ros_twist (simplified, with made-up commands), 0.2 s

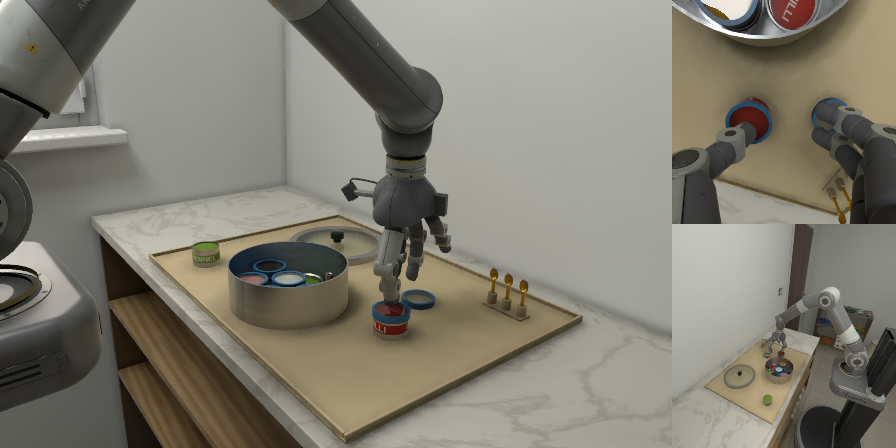R 616 -89 942, 7 3 -100, 92 37 7, 64, tips 0 -44 176, 30 42 178, 0 43 178, -30 125 157. Base. Camera 25 -630 1300, 61 73 -32, 77 -64 1

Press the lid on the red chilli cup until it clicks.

twist: {linear: {x: 0.019, y: 0.009, z: -0.028}, angular: {x: 0.00, y: -0.05, z: 0.00}}
gripper: {position: 0.064}
thumb: {thumb_x: 0.000, thumb_y: 0.000, thumb_z: 0.000}
index: {index_x: 0.000, index_y: 0.000, index_z: 0.000}
middle: {middle_x: 0.000, middle_y: 0.000, middle_z: 0.000}
ring: {ring_x: 0.000, ring_y: 0.000, ring_z: 0.000}
cmd_vel: {linear: {x: 0.000, y: 0.000}, angular: {z: 0.00}}
